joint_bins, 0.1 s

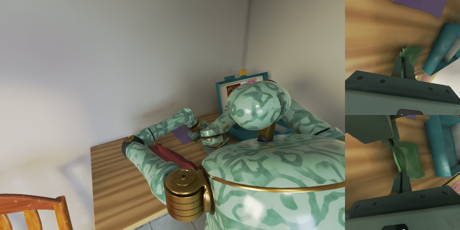R joints 145 -7 -108 111 -125 118 -126, 483 -9 41, 49 -43 -76, 15 -82 55, 3. L joints 110 33 -79 103 123 -80 99, 567 12 40, 1 -56 -83, 13 -82 55, 7. Torso joints 87. Base. Camera -150 305 544, 91 -14 -40, -18 -98 -8

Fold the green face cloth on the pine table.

125 126 128 127 127 126 131 0 128 130 127 130 128 127 128 16 128 128 128 128
